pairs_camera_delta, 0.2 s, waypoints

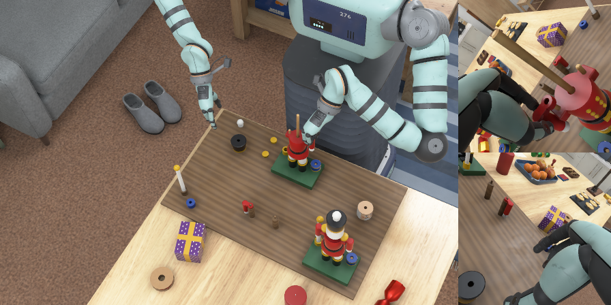R -36 -109 1913, 34 52 78, -17 85 -49, 43, tips 12 1 104, 12 77 105, 5 36 62. L 231 -35 1794, 10 53 84, 68 -65 33, 5, tips 13 -26 104, 13 -50 105, 6 -37 53. Base. Camera 1755, -9 -51 -85

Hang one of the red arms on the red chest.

R: position x=+0 y=+0 z=+0 grip=-1 thumb thumb_x=+0 thumb_y=+0 thumb_z=+0 index index_x=+0 index_y=+0 index_z=+0 middle middle_x=+0 middle_y=+0 middle_z=+0 | L: position x=+1 y=+3 z=+6 rotation rx=+0.0 ry=+0.0 rz=+0.0 grip=-5 thumb thumb_x=+1 thumb_y=-12 thumb_z=-4 index index_x=+2 index_y=+12 index_z=-4 middle middle_x=+0 middle_y=+0 middle_z=+0 | base forward=+0 left=+0 turn_left=+0.0
